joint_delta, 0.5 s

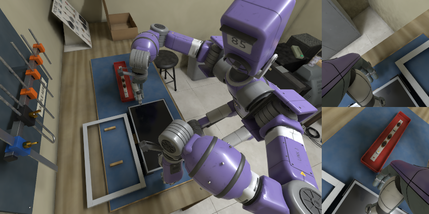R joints 140 46 -86 107 94 -104 152, 529 -153 87, 3 49 -87, 1 -87 -49, 44, tips 15 17 124, 21 76 125, 4 76 125, -13 76 122. L joints 148 50 -97 108 97 -98 147, 531 182 88, 3 -49 -87, -2 -87 49, 44, tips 15 -17 124, 21 -76 125, 4 -76 125, -12 -77 121. Torso joints 179. Base. Camera 620 340 660, -24 -57 -78, -94 34 4

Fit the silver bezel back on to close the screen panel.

R499317466146429512317499t500500500i500500500r500499500 L466346486152443506299499t500500500i500500500m500500500r500500500 B500500500
